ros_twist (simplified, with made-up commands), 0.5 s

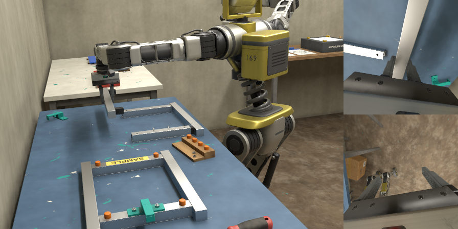R 404 -404 228, 0 0 -100, 0 -100 0, 110. L 452 378 90, 0 0 -100, 50 86 0, 30. Base. Camera -911 1279 533, 70 -65 -31, -69 -72 -5

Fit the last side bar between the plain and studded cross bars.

right_twist: {linear: {x: 0.000, y: 0.000, z: 0.000}, angular: {x: 0.00, y: 0.00, z: 0.00}}
right_gripper: {position: 0.110}
left_twist: {linear: {x: -0.171, y: 0.099, z: -0.031}, angular: {x: 0.00, y: 0.01, z: 0.01}}
left_gripper: {position: 0.000}
cmd_vel: {linear: {x: 0.000, y: 0.000}, angular: {z: 0.000}}
